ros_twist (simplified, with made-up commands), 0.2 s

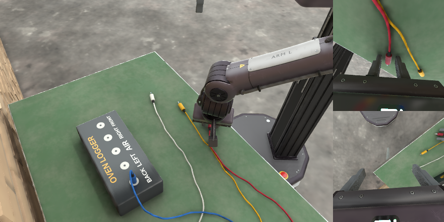R 438 71 287, 0 0 -100, 0 100 0, 110. L 387 356 15, -7 -43 -90, 99 -16 0, 31. Camera 507 919 683, 3 -68 -74, -100 -4 0

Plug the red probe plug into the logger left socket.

right_twist: {linear: {x: 0.000, y: 0.000, z: 0.000}, angular: {x: 0.00, y: 0.00, z: 0.00}}
right_gripper: {position: 0.110}
left_twist: {linear: {x: 0.001, y: 0.002, z: 0.002}, angular: {x: -0.01, y: 0.01, z: 0.04}}
left_gripper: {position: 0.000}
